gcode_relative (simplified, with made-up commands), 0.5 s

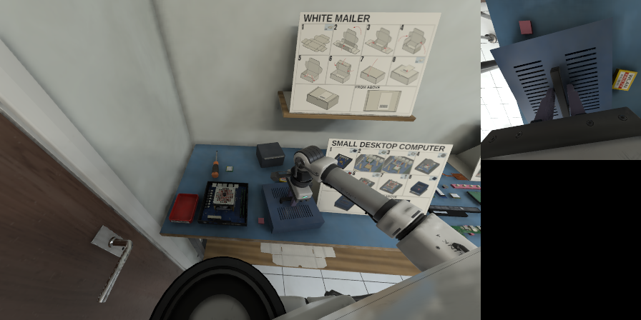R 511 -310 70, -1 -1 -100, 99 -17 -1, 25. Base. Head -16 45. Camera 248 -23 622, 68 -20 -71, -28 -96 0

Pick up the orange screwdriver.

G91 G1 X4.7 Y5.6 Z32.9 A0.5 B-0.1 C-1.0 S24.6
